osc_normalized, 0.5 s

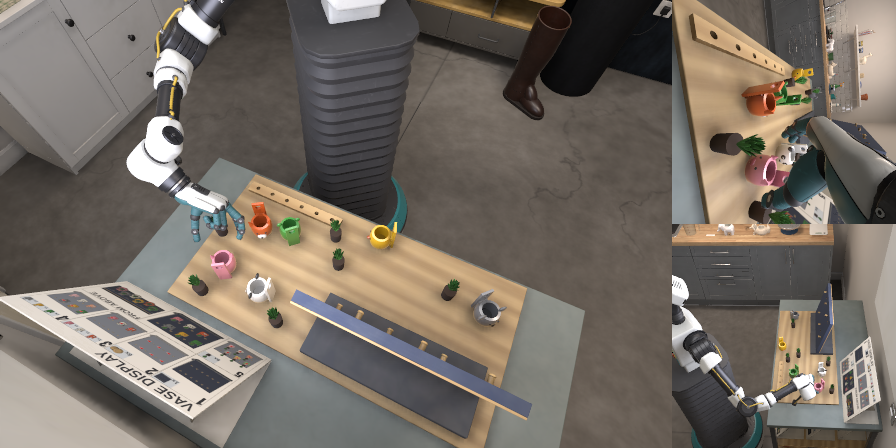R 470 -452 97, 58 -7 -81, 13 99 1, 86, tips 15 -4 124, 23 97 126, 7 97 125, -10 40 66, -21 39 59. Base. Camera 971 -278 914, -49 11 -86, 23 97 -1

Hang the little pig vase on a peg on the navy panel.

[0.199, -0.021, -0.284, -0.012, -0.002, 0.001, -0.38, 0.001, 0.053, 0.001, 0.000, -0.030, 0.000, 0.000, -0.051, 0.000, 0.000, 0.000, 0.000, 0.000, 0.000, 0.000, 0.000, 0.000, 0.000]
